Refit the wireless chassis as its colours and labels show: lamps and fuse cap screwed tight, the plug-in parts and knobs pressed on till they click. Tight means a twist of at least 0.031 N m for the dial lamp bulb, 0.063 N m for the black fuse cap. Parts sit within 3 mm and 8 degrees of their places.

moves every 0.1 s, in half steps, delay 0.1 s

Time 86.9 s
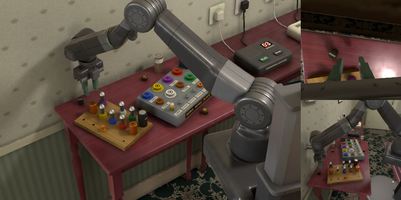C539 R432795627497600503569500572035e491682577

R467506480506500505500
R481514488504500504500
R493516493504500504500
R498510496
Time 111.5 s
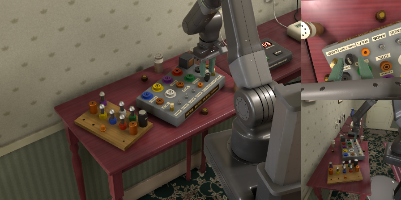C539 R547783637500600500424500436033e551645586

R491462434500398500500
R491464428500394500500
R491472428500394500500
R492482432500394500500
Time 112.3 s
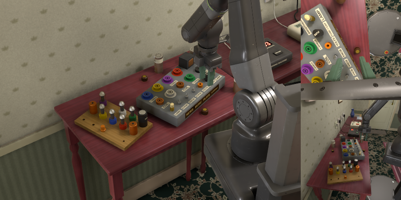C539 R543777610500600500565500424039e552637567

R496566477500394500500
R498574484500394500500
R501568490499394499500
R501556496500398500500
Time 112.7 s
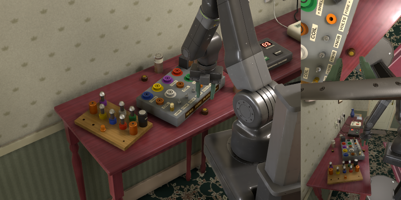C539 R543792605500600500600500495039e540646580

R500538497500416500500
R501522499500438500500
R501508499500466500500
R501502499500488500500
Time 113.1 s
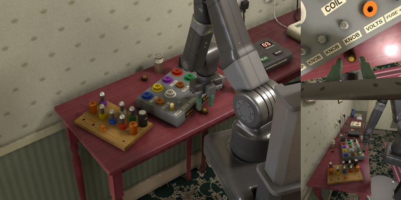C539 R543800605500600500587500550039e536650586

hold
hold
R501512499
R501524499
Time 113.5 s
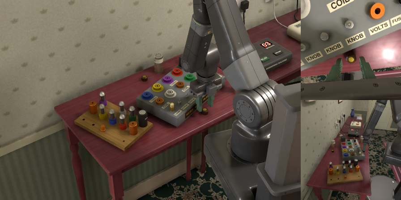C539 R543800604500600500585500552039e535651587

R503526500
R503520500
R501510499
hold
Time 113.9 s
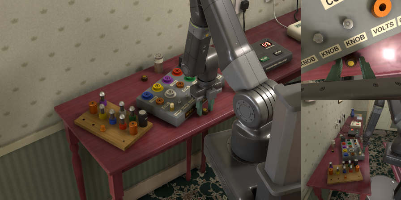C539 R543805605500600500585500552039e532655591

hold
R501498499500500500477
hold
hold
hold
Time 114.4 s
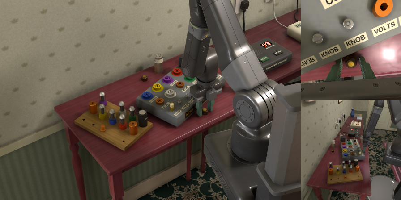C539 R543805604500600500585500552025e532655591

hold
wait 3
R500488500500502500500
R500472500500504500500
R499446499501504501500
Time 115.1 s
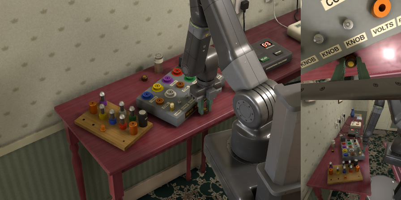C539 R543802605500600500586500551024e534653589

R497426500500504500500
R490424505500506500500
R480436509500506500500
R469456515500504500500
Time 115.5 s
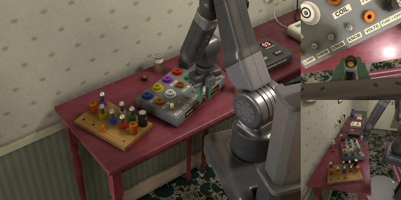C539 R540787606500600500588500547024e544641574

R458478521500504500500
R450500527499506501500
R449512528499506501500
R460514522500504500500
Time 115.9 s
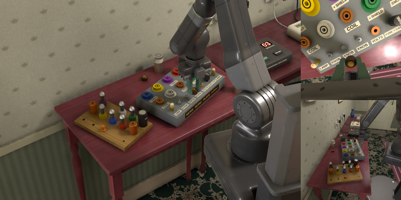C539 R530785611500600500590500544024e540643574

R474508514
R487502505501502501500
R499500501
hold
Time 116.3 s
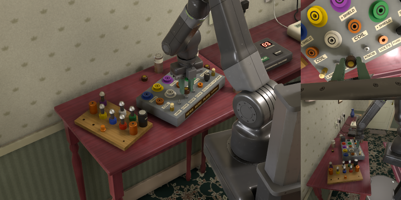C539 R526787613500600500591500542024e538644576

hold
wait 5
R504500498
R504502498
R501506499
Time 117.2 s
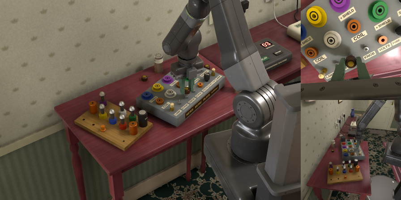C539 R526787613500600500591500542024e538644576

R501510499
R501510499
R501510499
R501510499
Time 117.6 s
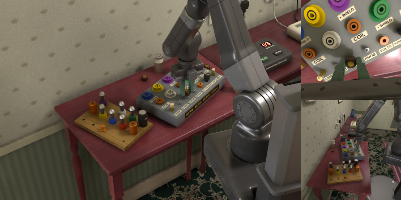C539 R526789613500600500591500542024e536646578

R501510499
R501510499
R501512499
R501518499
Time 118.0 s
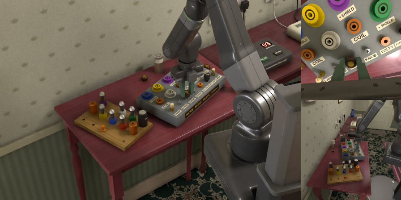C539 R526790613500600500591500542024e535646579

R501522499
R501526499
R501530499
R500500500
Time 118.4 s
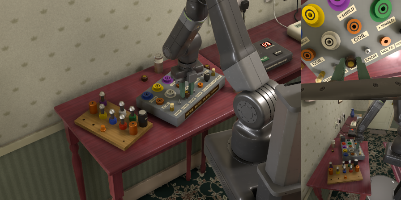C539 R526791613500600501591500542024e535647579

hold
hold
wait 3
R501500499
R501498499
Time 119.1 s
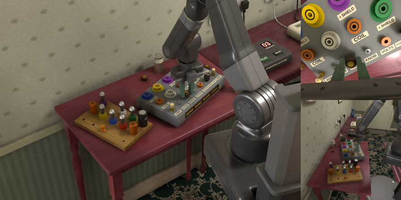C539 R526791613500600500591500542024e535647579

hold
hold
R501498499500500500512
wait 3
R501500499
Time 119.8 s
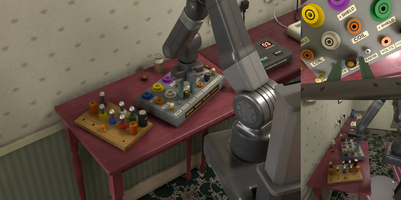C539 R526791613500600500591500542036e536647578

hold
hold
hold
R503484500
R500470503500500500503
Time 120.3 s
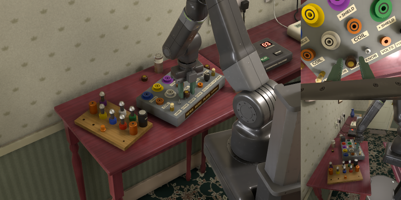C539 R526790613500600500591500542036e536646578

R489464514
R474468530500502500500
R453482552500504500500
R438498571
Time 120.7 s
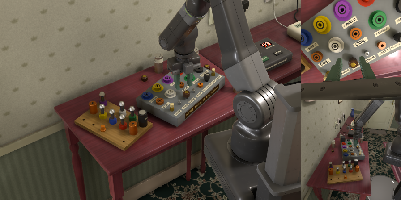C539 R520783620500600500591500541039e537645576

R433508580500502500500
R432512581500504500500
R433514580500504500500
R434518578
